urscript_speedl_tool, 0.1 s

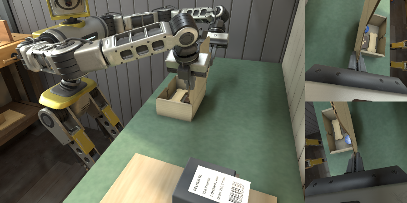R 103 324 622, 17 90 39, 91 1 -42, 2. L 221 356 881, -26 79 -56, -91 -1 42, 2. Base. Camera 492, -2 52 85, 100 4 0

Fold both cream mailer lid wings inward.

speedl(in_tool([0.000, 0.000, 0.000, 0.00, 0.00, 0.00]), a=5) # right
rq_move(255) # right
speedl(in_tool([0.000, 0.000, 0.000, 0.00, 0.00, 0.00]), a=5) # left
rq_move(255) # left
set_base([0.000, 0.000, 0.00])
